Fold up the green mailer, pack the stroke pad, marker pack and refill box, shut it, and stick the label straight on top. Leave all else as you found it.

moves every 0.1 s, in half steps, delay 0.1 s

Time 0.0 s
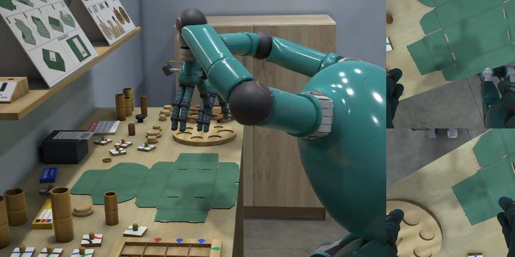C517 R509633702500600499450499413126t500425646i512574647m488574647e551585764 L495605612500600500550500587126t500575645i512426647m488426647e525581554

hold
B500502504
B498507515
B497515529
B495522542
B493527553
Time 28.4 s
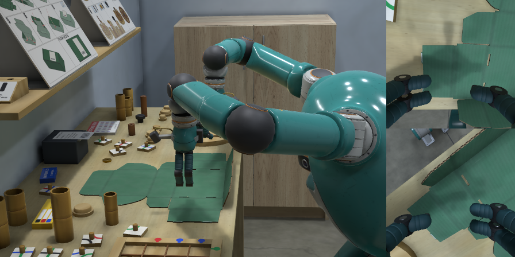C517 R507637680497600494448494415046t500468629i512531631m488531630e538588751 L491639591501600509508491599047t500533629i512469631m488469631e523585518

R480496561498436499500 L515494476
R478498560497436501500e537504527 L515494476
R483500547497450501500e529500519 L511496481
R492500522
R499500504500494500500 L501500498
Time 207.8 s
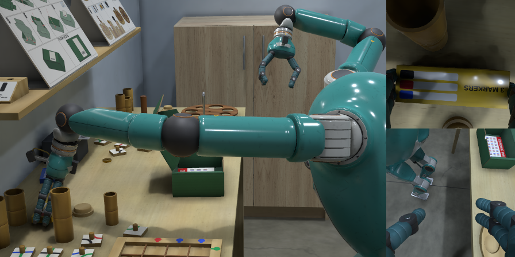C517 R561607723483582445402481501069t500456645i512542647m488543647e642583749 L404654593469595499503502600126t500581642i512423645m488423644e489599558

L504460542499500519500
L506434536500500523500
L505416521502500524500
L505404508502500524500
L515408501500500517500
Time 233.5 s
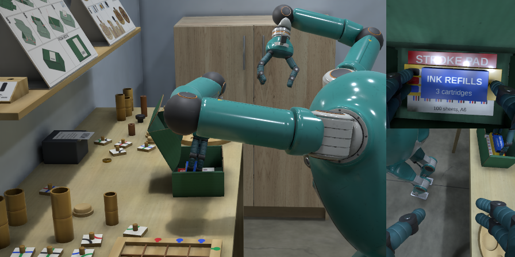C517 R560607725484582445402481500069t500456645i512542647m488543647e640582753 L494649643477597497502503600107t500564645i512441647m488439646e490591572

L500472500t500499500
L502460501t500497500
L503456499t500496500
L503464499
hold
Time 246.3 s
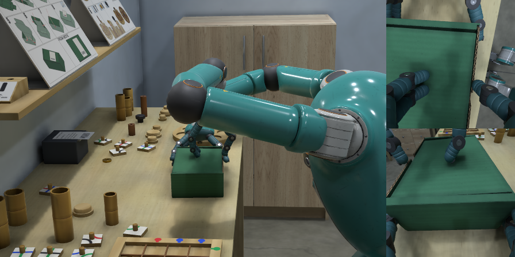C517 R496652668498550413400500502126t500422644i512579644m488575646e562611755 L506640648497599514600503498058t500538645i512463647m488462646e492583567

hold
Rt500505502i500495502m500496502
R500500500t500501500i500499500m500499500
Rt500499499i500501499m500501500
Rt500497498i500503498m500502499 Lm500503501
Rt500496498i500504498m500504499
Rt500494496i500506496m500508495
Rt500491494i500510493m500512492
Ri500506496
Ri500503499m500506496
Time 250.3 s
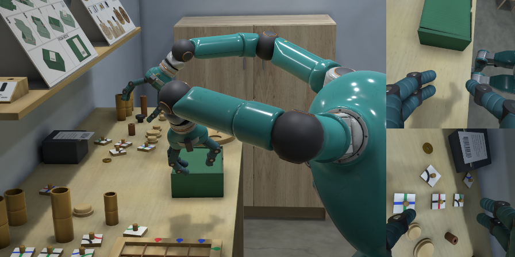C517 R445624721433574507430434527084t500444646i512546647m488542647e554583745 L496625584516582555598480500040t500530645i512472647m488472647e541583501

R424492555529524526500t500510500i500488500m500488500
R454494532518514515500t500510500i500488500m500488500
R485502512t500510500i500488500m500495500
R499502502501502503500t500509500i500493500m500495500
Rt500512500i500494500m500497500
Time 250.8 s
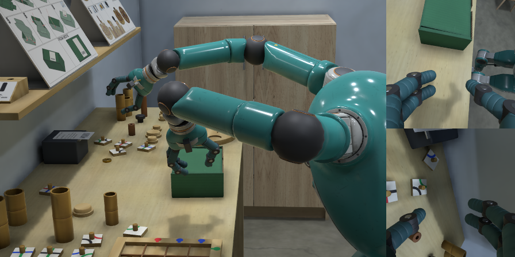C517 R430621733425558531446419522053t500458646i512530647m488526647e546585738 L495625583516582555598480500040t500530645i512472647m488472647e541583501

Rt500512500i500496500
Rt500513500m500498500
R500500500t500506498i500493498m500494498
Rt500504500i500499500m500499500
Rt500502500 B499498503
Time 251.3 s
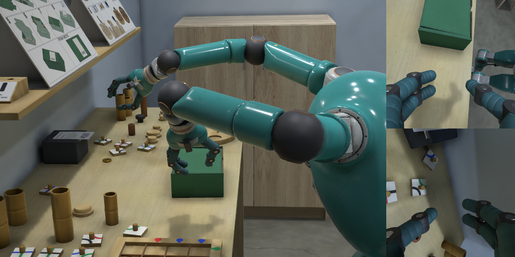C517 R430622733424557531447418522030t500474645i512522646m488521646e546585738 L495625584516582555598480500040t500530645i512472647m488472647e541583501

B495493511
Ri500501500 B491485523
B486478534
B483472542
B481468547
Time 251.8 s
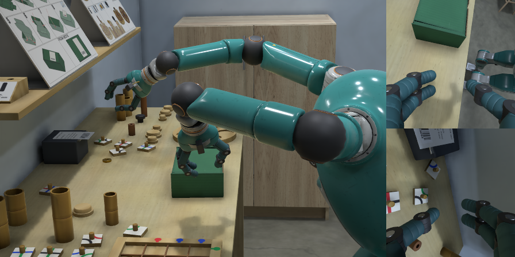C517 R428622724422558525445418518030t500476646i512523647m488522647e542585739 L505625580512582556598480508040t500530645i512472647m488472647e561583502

B481467550
B481468549
B483471544
B486476537
B489482527
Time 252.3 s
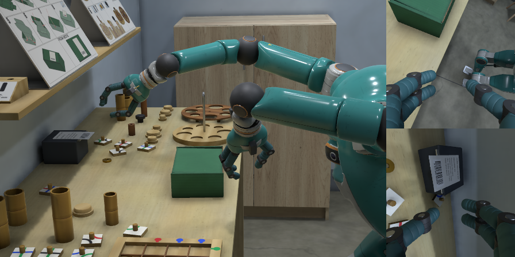C517 R427621706419557512443418509030t500476646i512523647m488522647e538585739 L527625577502582557595481524040t500530645i512472647m488472647e591583508

B493490516
hold
hold
hold
hold
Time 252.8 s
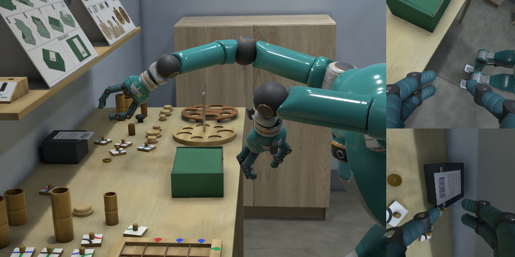C517 R427622699419557508443418506030t500476646i512523647m488522647e536585739 L533626576500582557594480529040t500530645i512472647m488472647e601583510

hold
hold
hold
R500530496500498500500
R500554494
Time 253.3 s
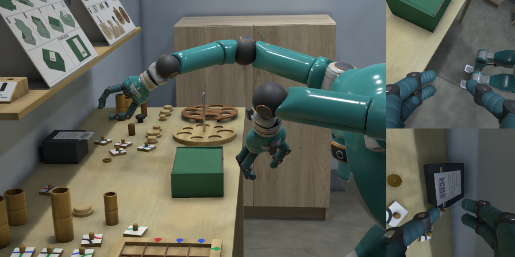C517 R427622699418557508443418506030t500476646i512523647m488522647e536585739 L533625576500582557594480529040t500530645i512472647m488472647e601583511

R500544496
hold
hold
hold
R486520497t500501500
R472538496t500505498i500497499m500497499
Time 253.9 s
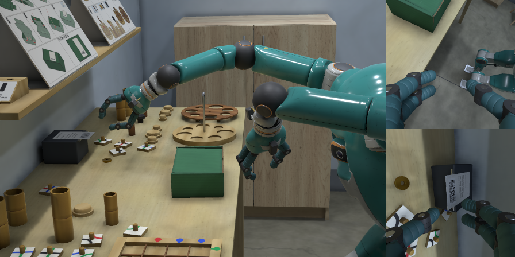C517 R427629698418557507443418505030t500476646i512523647m488522647e535589739 L533625576500582557594480529040t500530645i512472647m488472647e601583511

R466544494500502500500t500501500i500499500m500499500
R466540494t500503499i500497499m500497499
R467528496t500505499i500496499m500496499
R470516500t500500501i500500501m500500501
R472504500t500498501i500501501m500501501e490508471
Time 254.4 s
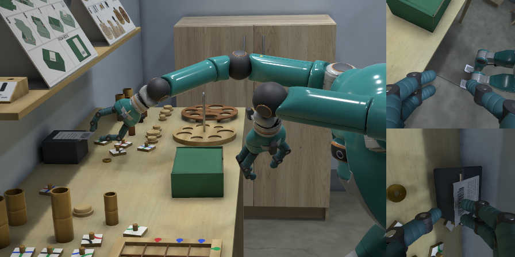C517 R419639697419558508443418506023t500480645i512520646m488520646e530596731 L533625576500582557594480529040t500530645i512472647m488472647e601583511

R478502502e491500473
R487500501e495504485
Re498502495
hold
hold
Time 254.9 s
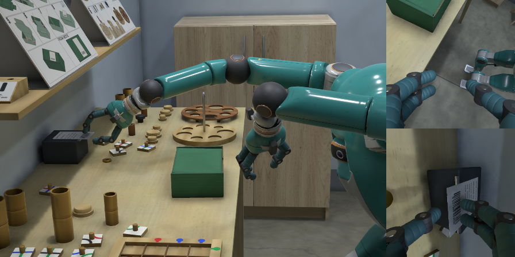C517 R414640697419558508443418506026t500478646i512521647m488520647e529597725 L533625576500582557594480529040t500530645i512472647m488472647e601583511

Rt500505500i500496500m500496500
R499498502i500495500m500495500
Rt500505500i500495500m500495500
Rt500505500i500495500m500495500
Rt500505500i500495500m500495500
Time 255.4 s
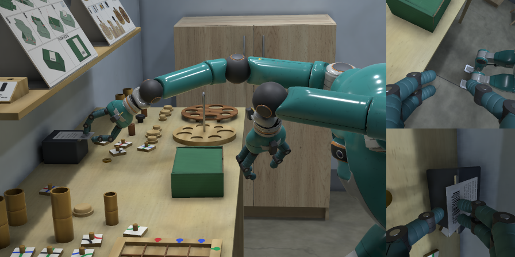C517 R414640698418557508443418506015t500483646i512516647m488516647e529597726 L533625576500582557594480529040t500530645i512472647m488472647e601583511

Rt500505500i500495500m500495500
Rt500505500i500495500m500495500
Rt500505500i500495500m500495500
Rt500505500i500494500m500495500
Rt500505500i500494500m500494500
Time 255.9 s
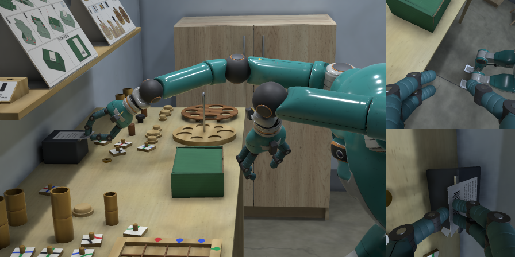C517 R414640698418557508443418506003t500490646i512510647m488510647e529597726 L533625576500582557594480529040t500530645i512472647m488472647e601583511

Rt500502499i500499499m500498499
Rt500505497i500497498m500496498
Rt500507496i500495497m500495497
hold
R499502502t500507497m500494498
